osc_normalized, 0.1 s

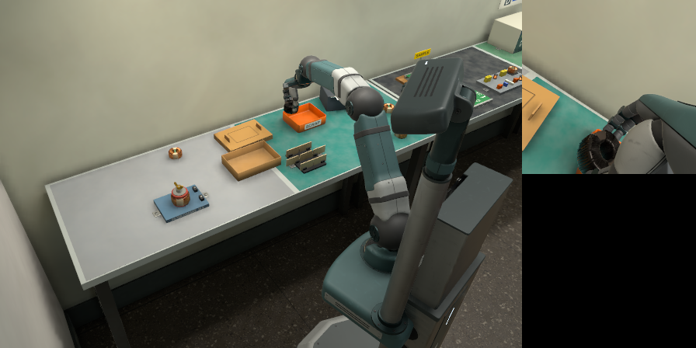R 683 -308 948, 1 0 -100, 88 -47 0, 51, tips 15 12 124, 21 78 125, 3 79 125. Base. Camera -267 864 1868, 52 -56 -64, -73 -69 0

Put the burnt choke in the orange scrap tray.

[0.001, -0.141, -0.019, -0.006, -0.005, -0.050, 0.24, 0.000, 0.000, 0.000, 0.000, 0.000, 0.000, 0.000, 0.000, 0.000, 0.000, 0.000, 0.000]
